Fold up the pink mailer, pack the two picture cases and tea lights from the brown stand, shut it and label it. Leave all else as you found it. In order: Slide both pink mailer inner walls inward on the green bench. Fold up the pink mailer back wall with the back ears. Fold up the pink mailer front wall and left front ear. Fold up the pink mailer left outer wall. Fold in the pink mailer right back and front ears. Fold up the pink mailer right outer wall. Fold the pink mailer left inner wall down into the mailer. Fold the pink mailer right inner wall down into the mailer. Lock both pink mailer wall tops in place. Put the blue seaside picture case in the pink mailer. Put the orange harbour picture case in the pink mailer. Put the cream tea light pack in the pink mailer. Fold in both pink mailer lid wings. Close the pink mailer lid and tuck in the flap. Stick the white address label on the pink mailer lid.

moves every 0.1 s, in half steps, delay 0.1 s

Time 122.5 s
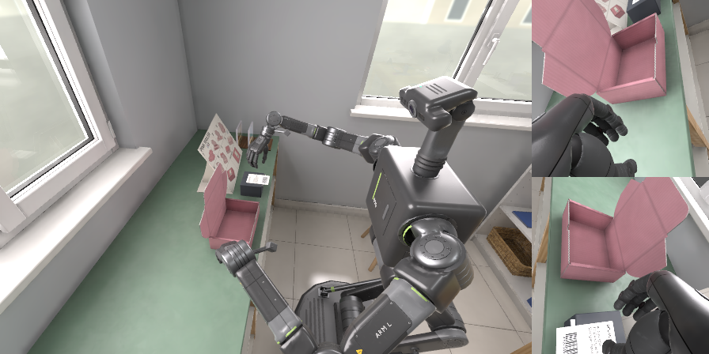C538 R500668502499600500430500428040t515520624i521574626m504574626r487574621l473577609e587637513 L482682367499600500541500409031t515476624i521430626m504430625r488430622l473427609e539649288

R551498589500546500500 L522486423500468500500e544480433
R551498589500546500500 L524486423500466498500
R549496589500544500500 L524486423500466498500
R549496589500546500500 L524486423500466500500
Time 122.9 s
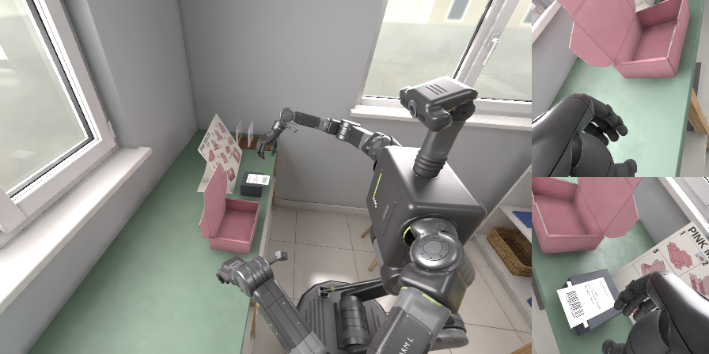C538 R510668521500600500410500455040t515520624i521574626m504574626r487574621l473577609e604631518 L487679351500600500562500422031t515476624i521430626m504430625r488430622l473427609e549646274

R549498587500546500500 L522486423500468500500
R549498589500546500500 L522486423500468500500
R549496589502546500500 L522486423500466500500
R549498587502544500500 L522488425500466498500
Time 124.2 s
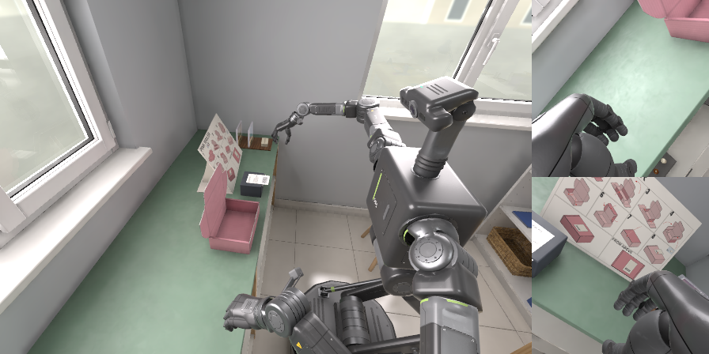C538 R528668554499600500401499512040t515520624i521574626m504574626r487574621l473577609e621605521 L495674323500600500589500454031t515476624i521430626m504430625r488430622l473427609e571631255

R498498498 L498502498
hold
hold
hold
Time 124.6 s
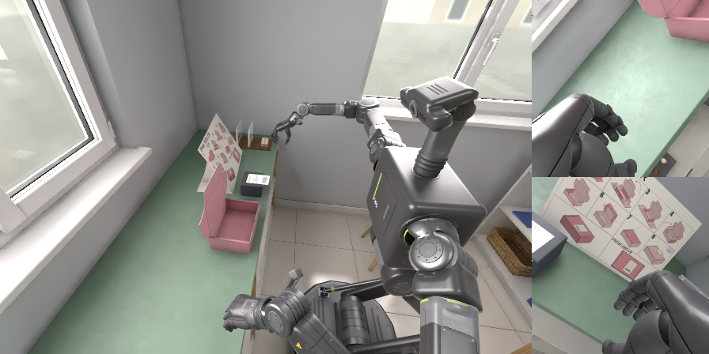C538 R528668554499600500401499512040t515520624i521574626m504574626r487574621l473577609e621606521 L495675323500600500589500454031t515476624i521430626m504430625r488430622l473427609e571632255

B501498501
B503492502
B506482504
R498504504 L498498504 B509473506
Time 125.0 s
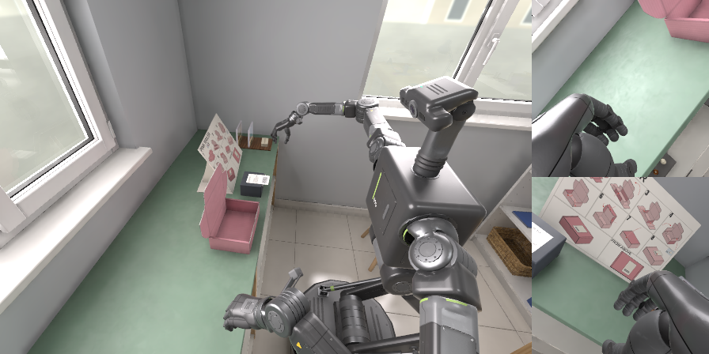C538 R527667555499600501401499512040t515520624i521574626m504574626r487574621l473577609e620606522 L495675324500600501589500455031t515476624i521430626m504430625r488430622l473427609e571632256

B512464509
B515457510
B517451512
B519446513
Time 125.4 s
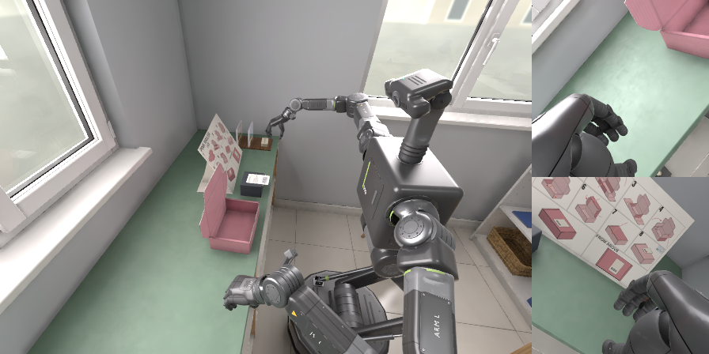C538 R518668571499600500400499509040t515520624i521574626m504574626r487574621l473577609e614606538 L493675339500600500590500457031t515476624i521430626m504430625r488430622l473427609e570632270

B520442514
B521440514
B521438515
B521440515
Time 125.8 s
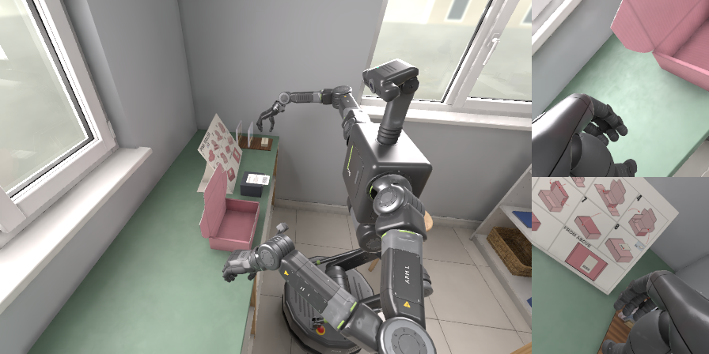C538 R504668593499600500400499505040t515520624i521574626m504574626r487574621l473577609e601606563 L489675360500600500592500461031t515476624i521430626m504430625r488430622l473427609e570632294

B520442514
B519444513
B517450512
B515457511
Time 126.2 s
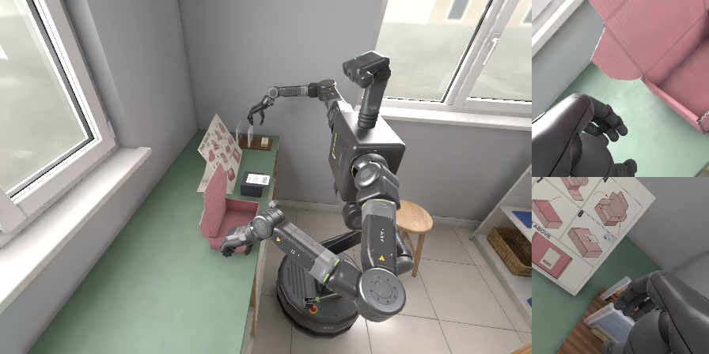C538 R490668615500600500400500501040t515520624i521574626m504574626r487574621l473577609e588606589 L484675381500600500594500465031t515476624i521430626m504430625r488430622l473427609e568632319

B513464509
B510471507
B506480505
B503490502
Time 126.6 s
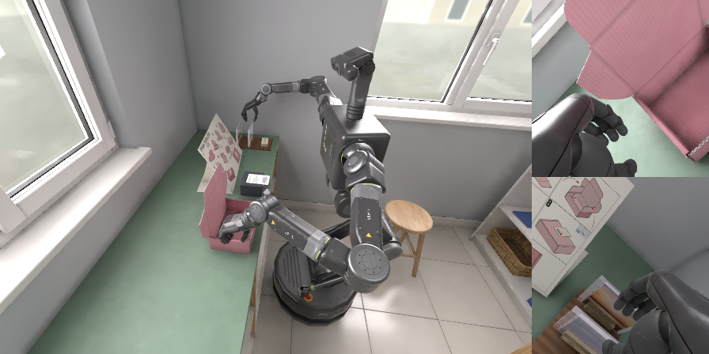C538 R480669627500600500400500498040t515520624i521574626m504574626r487574621l473577609e578606605 L481675393500600500595500467031t515476624i521430626m504430625r488430622l473427609e566631335

hold
hold
hold
hold
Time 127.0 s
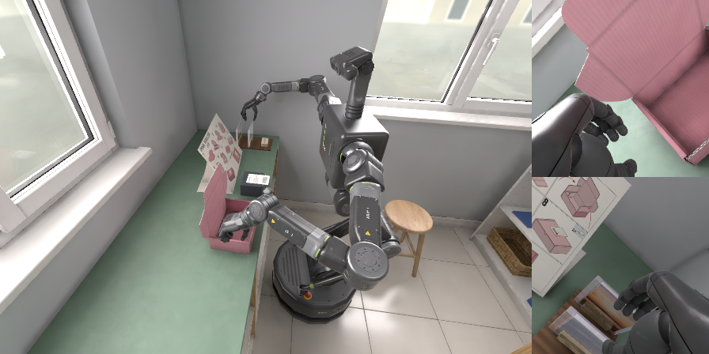C538 R480668627499600500400499498040t515520624i521574626m504574626r487574621l473577609e577606608 L481675394500600500595500468031t515476624i521430626m504430625r488430622l473427609e566631337

hold
hold
hold
hold
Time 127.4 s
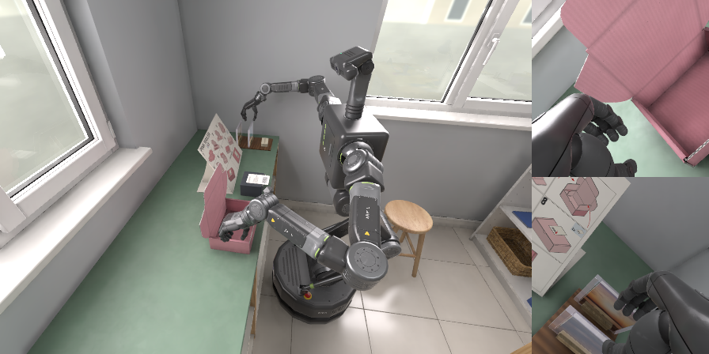C538 R480668628499600500400499498040t515520624i521574626m504574626r487574621l473577609e577606608 L481675394500600500595500468031t515476624i521430626m504430625r488430622l473427609e565632337

R510510503
R517522510500502498500
R513518510
hold
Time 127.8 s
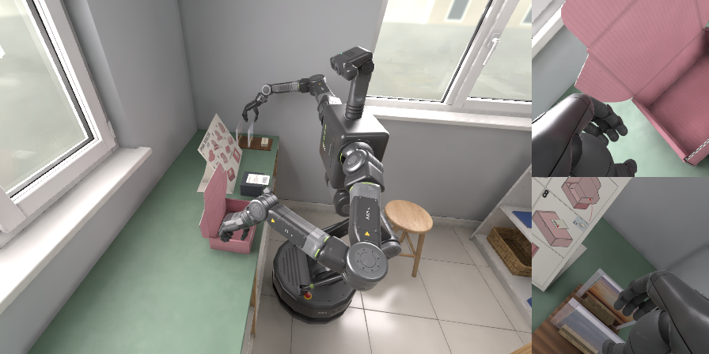C538 R482671629500600500400500499040t515520624i521574626m504574626r487574621l473577609e577605608 L481675394500600500595500468031t515476624i521430626m504430625r488430622l473427609e565632337

hold
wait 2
R498526498500502500500t500503500i500496500m500497500r500497500l500496500
R496554500500504500500t500505500i500494500m500494500r500495500l500494500
R494570501500506500500t500505500i500494500l500494500
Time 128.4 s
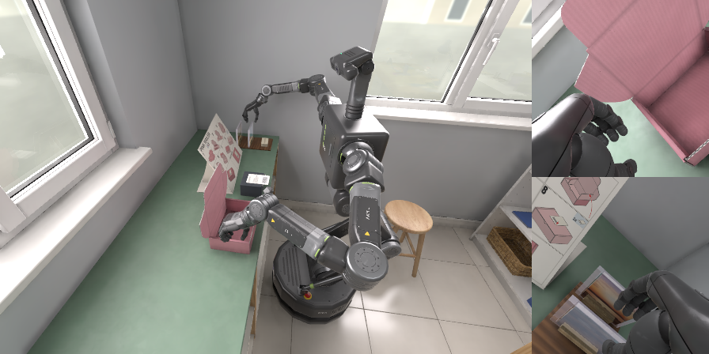C538 R482673629500600500400500499039t515520624i521574626m504574626r487574621l473576609e577606608 L481675394500600500595500468031t515476624i521430626m504430625r488430622l473427609e565632337

R494562501t500505500i500494500m500494500r500495500l500495500
R498538500t500504500i500494500m500494500r500495500l500495500
R500510500502502500500t500504500i500494500m500494500r500495500l500495500
R500498498t500504500i500493500m500494500r500495500l500495500
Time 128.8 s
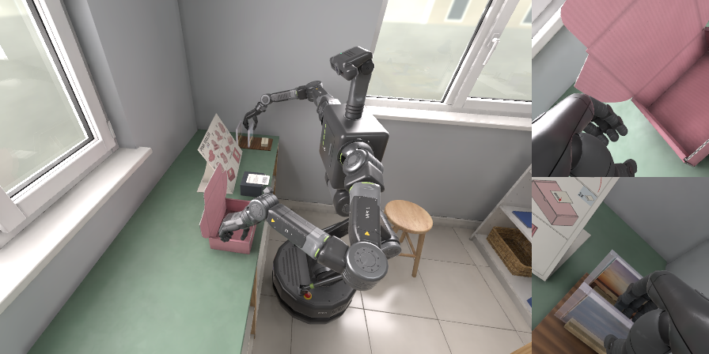C538 R481686630500600500400500502024t515526624i521565626m504566626r487567621l473568609e575614608 L481675394500600500595500468031t515476624i521430626m504430625r488430622l473427609e565632337

Rt500504500i500493500m500494500r500495500l500496500
Rt500504500i500493500m500494500r500495500l500496500
Rt500505500i500493499m500494499r500495500l500496500
Rt500505500i500494499m500494499r500495500l500496500
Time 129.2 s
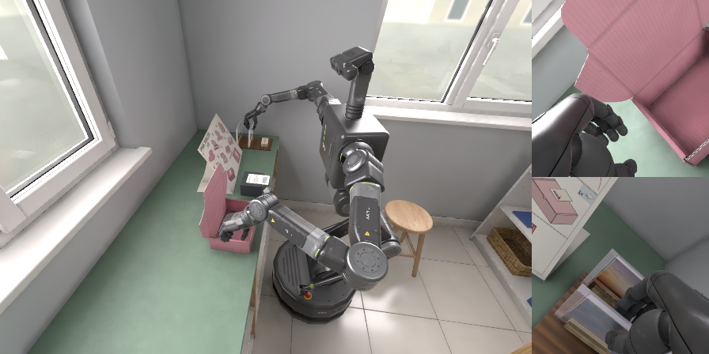C538 R481686630500600500400500503012t515531624i521557626m504558626r487561621l473563609e575614608 L481675394500600500595500468031t515476624i521430626m504430625r488430622l473427609e565632337

Rt500501500i500498499m500494500r500495500l500496500
Rt500506498i500495498m500499499r500492500l500493500
Rt501517494i499489496m500497498r500493500l500492500
R500494498t503527489i499485494m500495496
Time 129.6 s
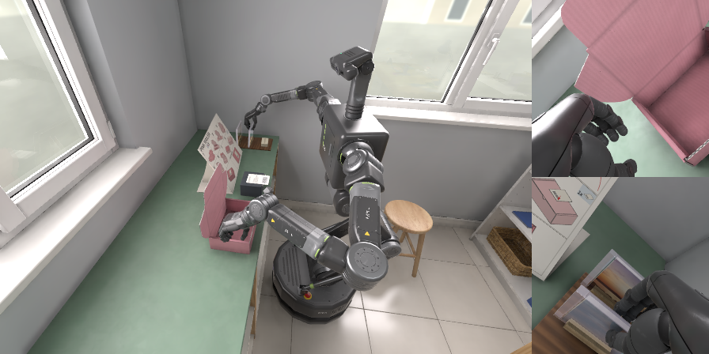C538 R481686630500600500400500503008t515532625i521555626m504554626r487554622l473557609e575614608 L481675394500600500595500468031t515476624i521430626m504430625r488430622l473427609e565632337

R500474498t503528488i498483493m500493496r501495498
R500448498t503528488i498483493r501494497l500498500
R500426498
R501414492500498500500m501493497
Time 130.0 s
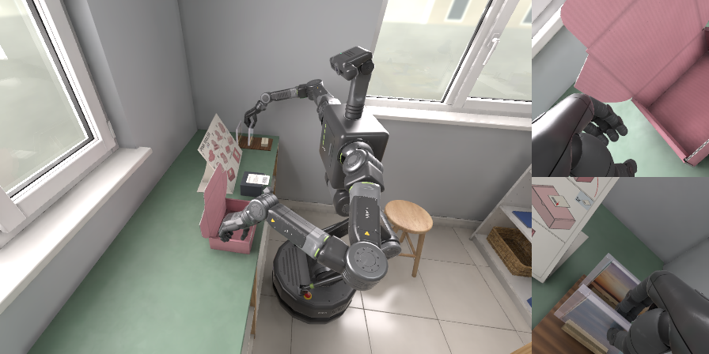C538 R481681630500600500400500503005t515535624i519555626m504554625r487552622l473551609e576610608 L481675394500600500595500468031t515476624i521430626m504430625r488430622l473427609e565632337

R502412466500492500500i501480492r501497499
R503422436498486502500
R504446412498480502500
R506466398498478502500t498528488i493484492l500499500
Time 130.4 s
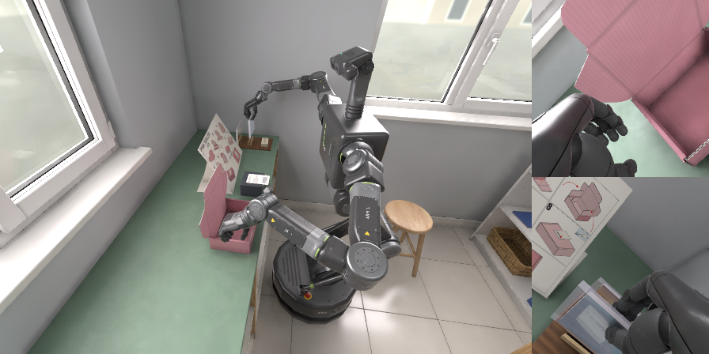C538 R482664623499600500400499497005t518534624i526554626m504553625r487551622l473550609e579599607 L481675394500600500595500468031t515476624i521430626m504430625r488430622l473427609e565632337

R507482390498476502500
R505490388498474502500
R505496388498474502500e500490498
R505498390498474502500i502481492m500495497e494490497
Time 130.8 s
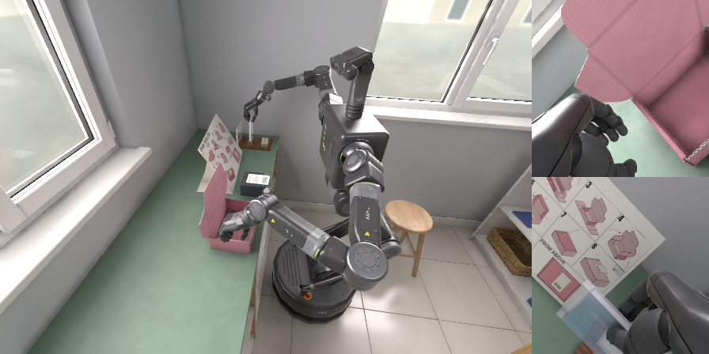C538 R483660601498600499402498480004t516535624i517555626m504553625r488549621l473549609e582593606 L481675394500600500595500468031t515476624i521430626m504430625r488430622l473427609e565632337

R505500388498474502500e490502501
R505500386498474502500
R505498388498474502500
R504500392498474502500
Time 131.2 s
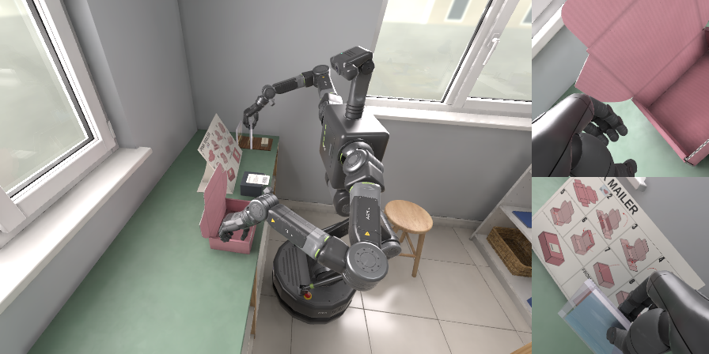C538 R484660577497600498408496462004t516535624i517556626m504553624r488549621l473549609e580593606 L481675394500600500595500468031t515476624i521430626m504430625r488430622l473427609e565631337

R505500408498478502500e477556507
R505500424498482502500e479590508
R504498432498486502500t500527489i503480492m501495498e478640501
R503496424498484502500e461658487
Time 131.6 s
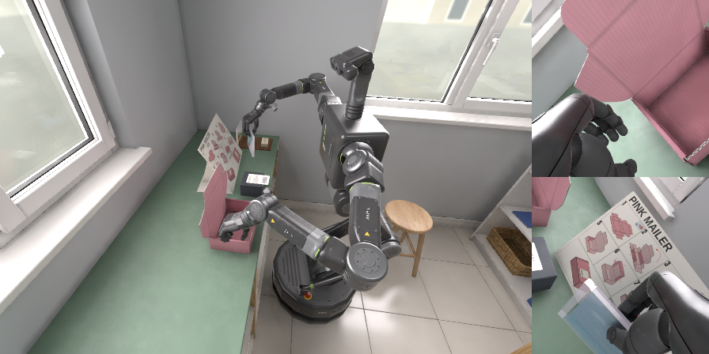C538 R486660557497600496415495447004t516535624i517556626m504553624r488549621l473549609e576606608 L481675394500600500595500468031t515476624i521430626m504430625r488430622l473427609e565632337

R503498404498478502500t499526489i503479491r500499500
R503498390500474502500
R505498386500474502500
R507498388500474502500i498483492r501495498
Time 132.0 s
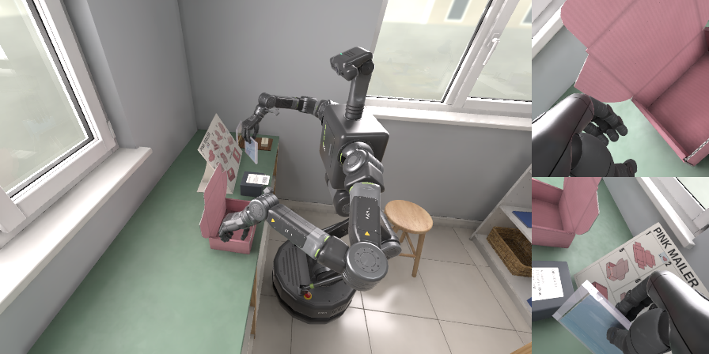C538 R486660538495600495424493435005t515535624i522555626m504553625r487551622l473549609e564635603 L481675394500600500595500468031t515476624i521430626m504430625r488430622l473427609e565632337

R507500390498474504500t499528488i497485493
R505500390498474504500
R507498390498476502500
R507498390498476502500
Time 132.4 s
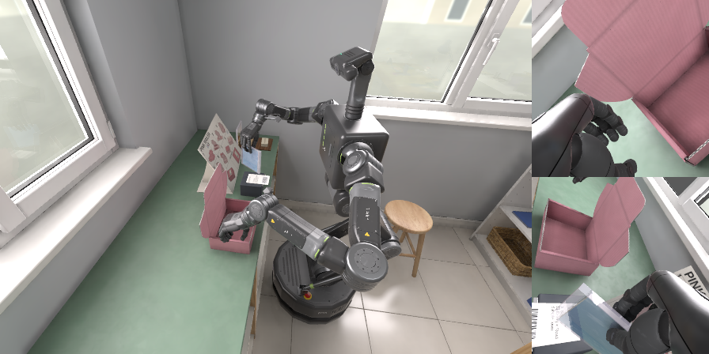C538 R487660514495600493438491422005t515534624i523554626m504553625r487551623l473550609e548647592 L481675394500600500595500468031t515476624i521430626m504430625r488430622l473427609e565632337

R506498392498474502500
R502498392498474502500
R500498391498474504500
R496498391498474504500
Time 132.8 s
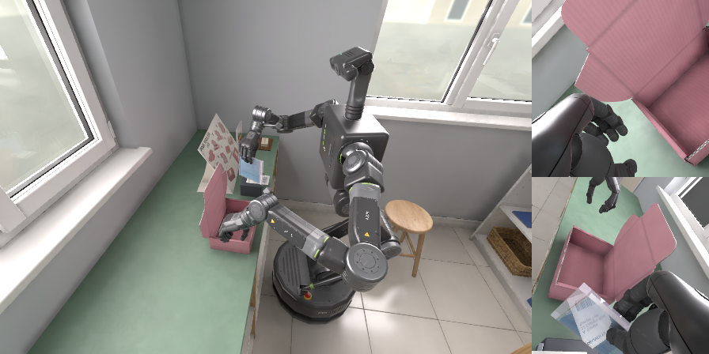C538 R488660491495600491453490412005t515534624i522554626m504553625r487551623l473550609e532653576 L481675394500600500595500468031t515476624i521430626m504430625r488430622l473427609e565632337

R490498392498476502500i497484493r501494497l501499499
R484498391498476502500
R482498393498474504500
R480498395498474504500i501482492l499501500
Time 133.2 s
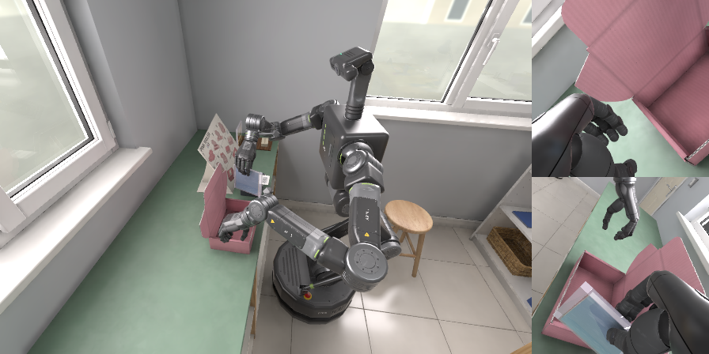C538 R486660467496599490471489405005t515534624i519555626m504553625r487550622l474549608e519655557 L481675394500600500595500468031t515476624i521430626m504430625r488430622l473427609e565632337

R478498397498476504500
R478500397496476504500
R475506399494478503500
R470526412483484504500
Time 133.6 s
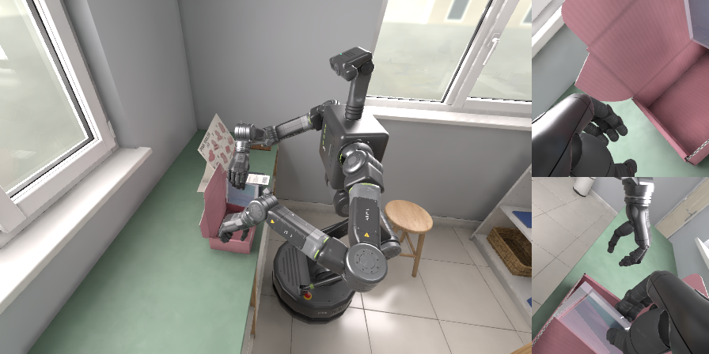C538 R482660444496599488489488401005t515534624i521555626m504553625r487550622l473550608e511651537 L481675394500600500595500468031t515476624i521430626m504430625r488430622l473427609e565632337

R464550429475490507500
R471568458469496507500
R486576482467500506500
R496556498477502503500
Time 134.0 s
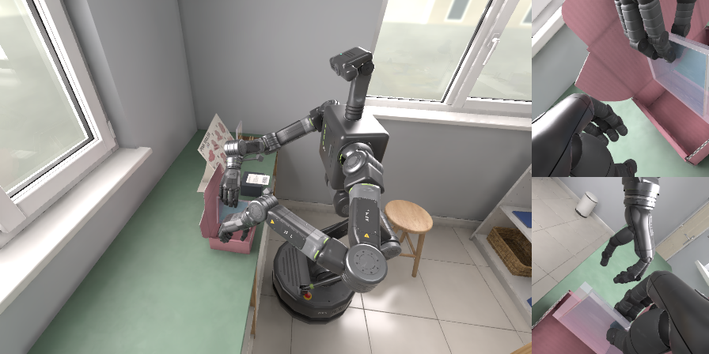C538 R475670427494596473499473404005t515534624i521555626m504553625r487550622l473550608e513657526 L481675394500600500595500468031t515476624i521430626m504430625r488430622l473427609e565632337

R500526502490502503500
hold
hold
R502498504
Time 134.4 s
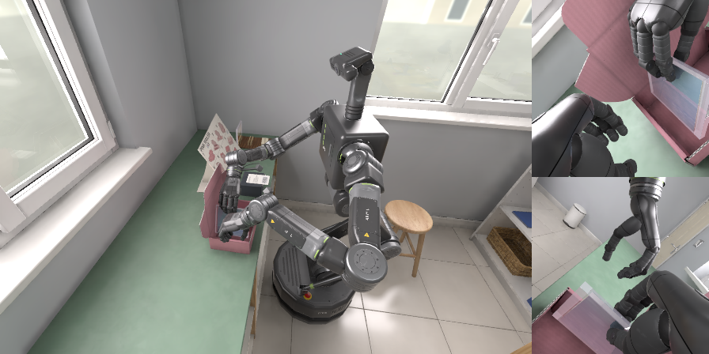C538 R474677426492593464499463407005t515534624i521555626m504553625r487550622l473550608e518663527 L481675394500600500595500468031t515476624i521430626m504430625r488430622l473427609e565632337

hold
R502504504498500500500
R500524502496500500500
R500542500494500499500
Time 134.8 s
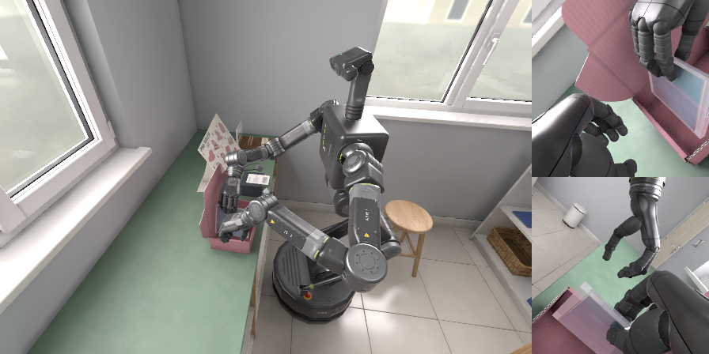C538 R474678426492593463499463407005t515534624i521555626m504553625r487550622l473550608e518664527 L481675394500600500595500468031t515476624i521430626m504430625r488430622l473427609e565632337

R500552500492500499500
R501548506490500499500
R504540521488500501500
R504530533484500502500
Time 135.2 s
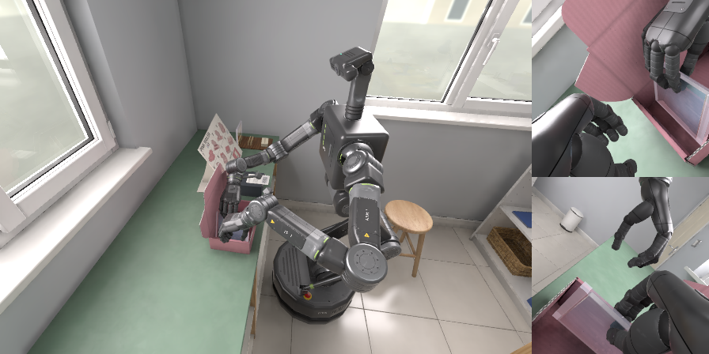C538 R474688426493591458499458409005t515534624i521555626m504553625r487550622l473550608e523669527 L481675394500600500595500468031t515476624i521430626m504430625r488430622l473427609e565632337

R506528539484500502500
R506530539486500500500i499484493m500496498
R506530533488500501500
R507532531492500501500
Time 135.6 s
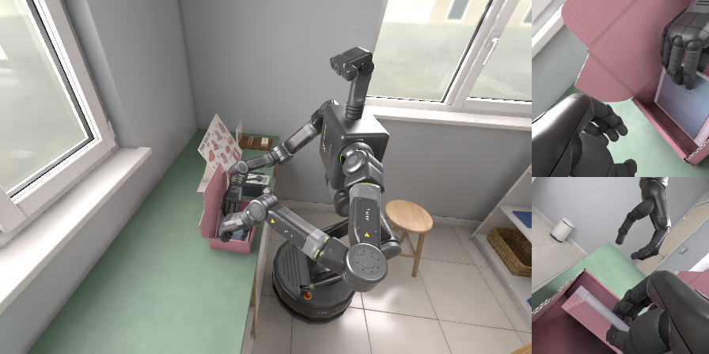C538 R475693433492585448499448415005t515533625i522554626m504552624r487549621l473550608e529675533 L481675394500600500595500468031t515476624i521430626m504430625r488430622l473427609e565632337

R507536529496498500500
R507534525498498500500
R504526515
hold
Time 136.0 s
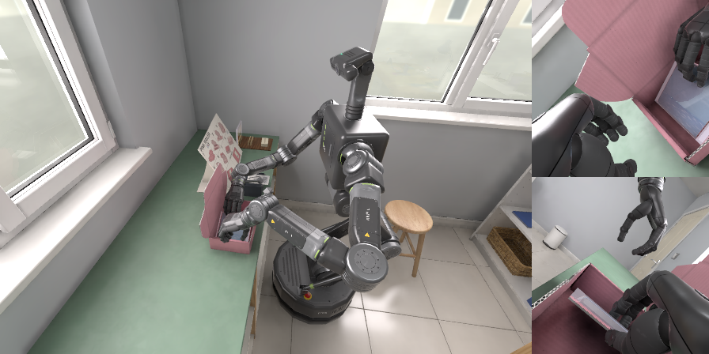C538 R475698437491581442500442418007t516532625i523555626m504554625r487549621l473550608e535679536 L481675394500600500595500468031t515476624i521430626m504430625r488430622l473427609e565632337

hold
R504516504510498497500t498520493i498489496m500497499r501498499
R503522506512498497500t499505499i499497499m500499500r500499500
R503524506515498496500t500499500i500501500m500501500r500501500l500501500
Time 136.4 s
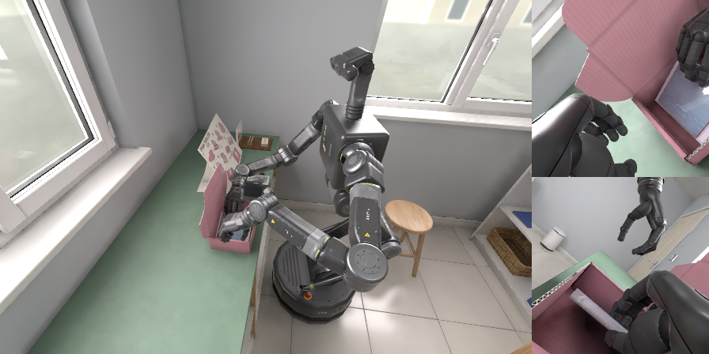C538 R475699438490580441500441419009t516531625i523555626m504554625r487549621l473550608e536679536 L481675394500600500595500468031t515476624i521430626m504430625r488430622l473427609e565632337

R502522502517498496500i500502500m500502500r500502500l500502500
R500516500514500498500t500503499i501502500m500501499r500502500l500503500
R500514500512500499500t499503499i500502500m500501500r500503500l500503500
R502518500512500499500t499501498i500509499m500507499r499510500l499507500
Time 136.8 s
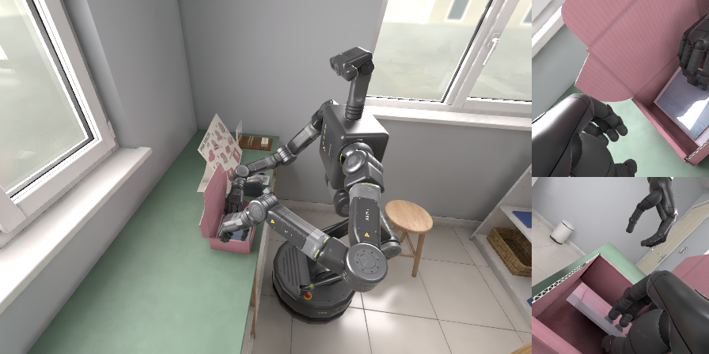C538 R476703439492585447499447415019t516524626i523558626m504558625r487551622l473552608e534678536 L481675394500600500595500468031t515476624i521430626m504430625r488430622l473427609e565632337

R502516500514500498500t499497498i499513499m500513499r500515500l499516501
R502514500514500498500t499493498i499517498m501513499r501518500l499521501
R500510502516500498500i498512499m500511500
R501504508518500498500t499498500i498504500m500505500r500508500l501509500
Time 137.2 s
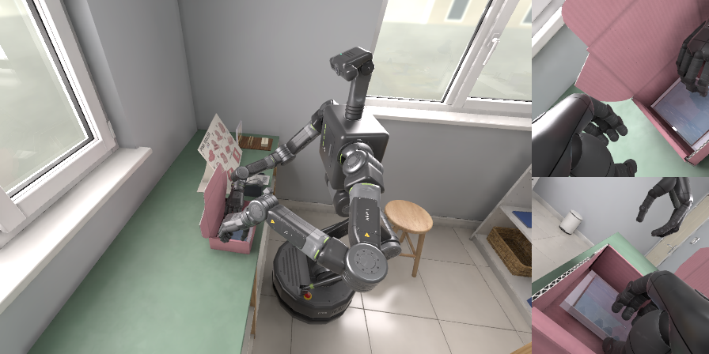C538 R476707439493589456499455411035t516521624i523571625m504570625r487566622l472568610e532677535 L481675394500600500595500468031t515476624i521430626m504430625r488430622l473427609e565632337

R502498514521500496500i499498501m500501501r500504500
R502492516523500497500
R504484515525500497500t500500501
R505468511527502495500
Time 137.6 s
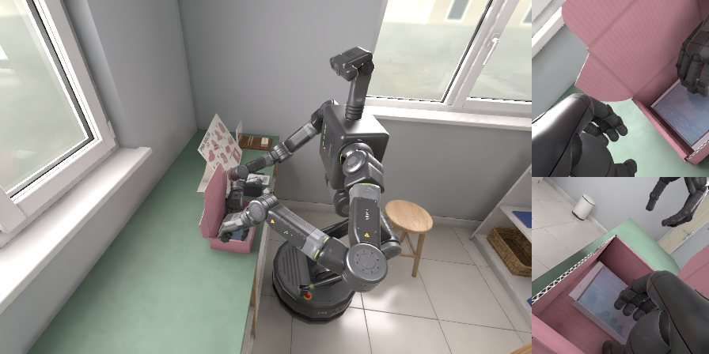C538 R476708442495595469498469405041t515519624i521575625m504575625r487575622l473576610e528673536 L481675394500600500595500468031t515476624i521430626m504430625r488430622l473427609e565632337

R503452508527504495500t500501500
R502422504527510495500
R504400502527518495500
R508390515521520496500
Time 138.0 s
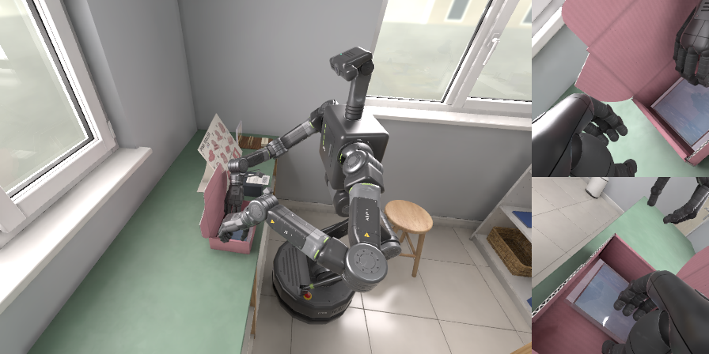C538 R476699444498599489493489401040t515519624i521574625m504574626r488575622l473577610e521666536 L481675394500600500595500468031t515476624i521430626m504430625r488430622l473427609e565632337

R516398534514518498500
R521408559506518499500
R528424574502518498500
R532446590500520498500
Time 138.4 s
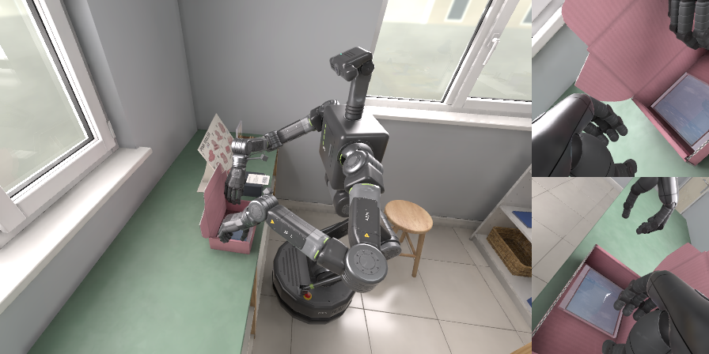C538 R479677451499600500479500402040t515520624i521574625m504574626r488575622l473577610e515658539 L481675394500600500595500468031t515476624i521430626m504430625r488430622l473427609e565632337

R535468601500522500500
R532486608500524500500
R527496602500522498500
R517500566500514498500
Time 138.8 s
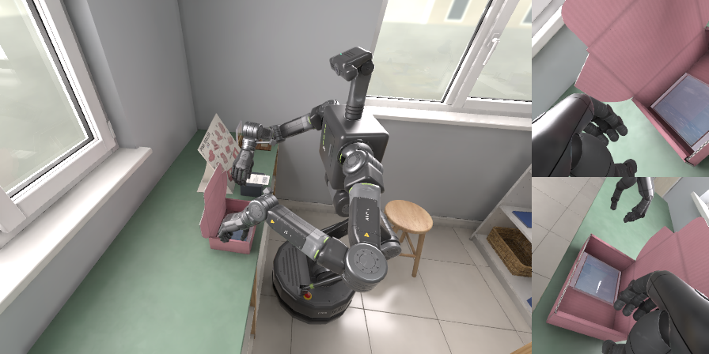C538 R485669471498600500463500407040t515520624i521574625m504574626r488575622l473577610e521657557 L481675394500600500595500468031t515476624i521430626m504430625r488430622l473427609e565632337

R507500527
hold
hold
hold
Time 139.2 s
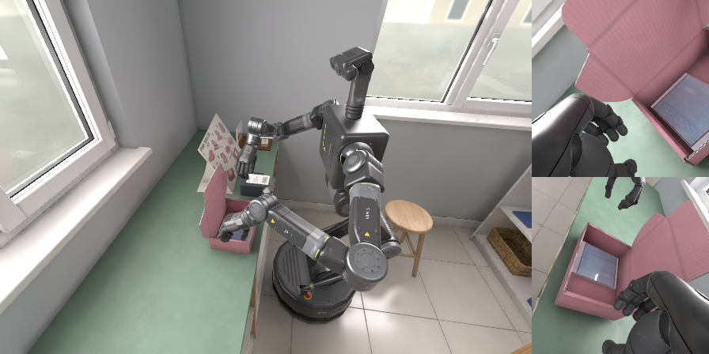C538 R487669480499600500458500409040t515519624i521574625m504574626r488575622l473577610e525657564 L481675394500600500595500468031t515476624i521430626m504430625r488430622l473427609e565632337

hold
R502500504
R501500506
hold
hold
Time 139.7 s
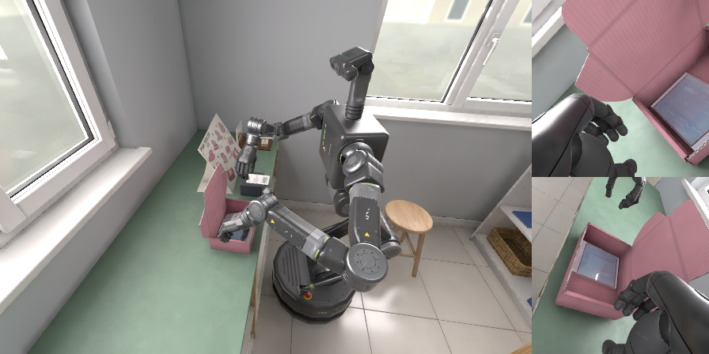C538 R487670480499600501458500409040t515519624i521574625m504574626r488575622l473577610e525657564 L481675394500600500595500468031t515476624i521430626m504430625r488430622l473427609e565632337

R500500548500510500500
R497500594500520500500
R493498616498524500500
R487498615498524500500
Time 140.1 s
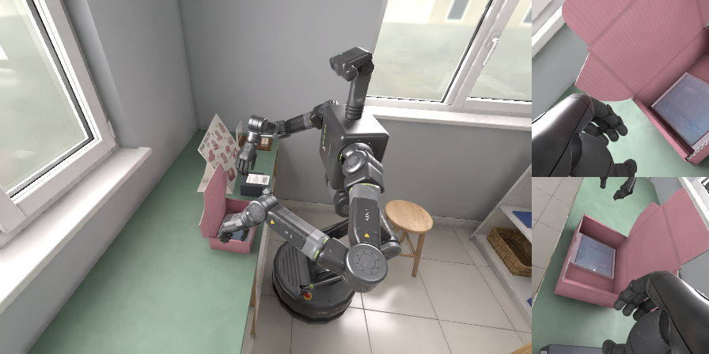C538 R487670489499600501452500413040t515520624i521574625m504574626r488575622l473577610e530657572 L481675393500600500595500468031t515476624i521430626m504430625r488430622l473427609e565632337

R483500611500526500500
R481502609502526500500
R481500611500524498500
R481500611500524498500
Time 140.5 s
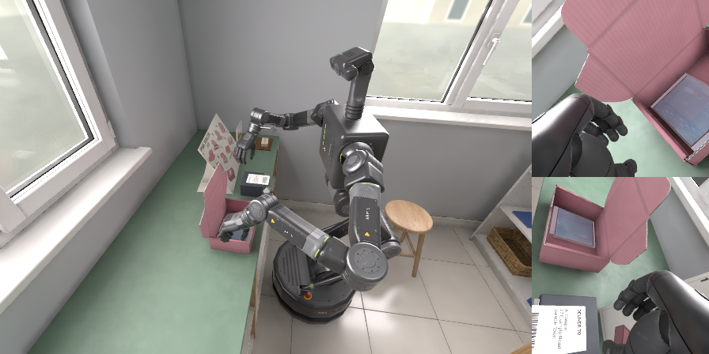C538 R484670510499600500438499422040t515520624i521574625m504574626r488575622l473577610e544651587 L481675394500600500595500468031t515476624i521430626m504430625r488430622l473427609e565632337

R481500613500524500500
R481502611500524500500
R481500611500524500500
R480500608502524500500
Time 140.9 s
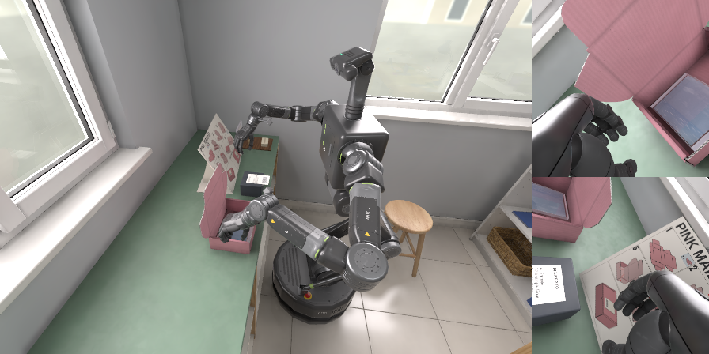C538 R479670537500600500424500435040t515520624i521574625m504574626r488575622l473577610e557643598 L481675394500600500595500468031t515476624i521430626m504430625r488430622l473427609e565632337

R479500610502526500500
R481500609500524500500
R481500611500524500500
R481500609500524500500
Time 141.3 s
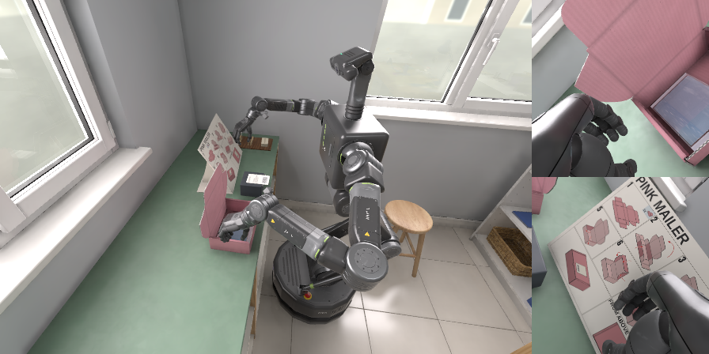C538 R475671557500600500414500448040t515520624i521574625m504574626r488575622l473577610e565634603 L481675394500600500595500468031t515476624i521430626m504430625r488430622l473427609e565632337

R479500610502526500500
R479500610502524500500
R481500609500524500500
R481500609500524500500
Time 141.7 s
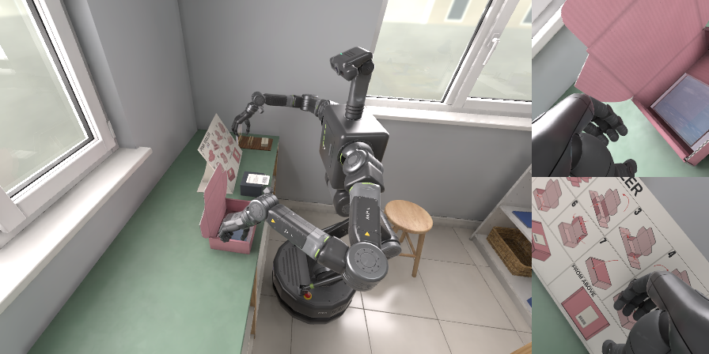C538 R470671583500600500406500466040t515520624i521574625m504574626r488575622l473577610e569629605 L481675394500600500595500468031t515476624i521430626m504430625r488430622l473427609e565632337

R479500608502524500500
R479500608502524500500
R482502607502524500500
R480500608502526500500
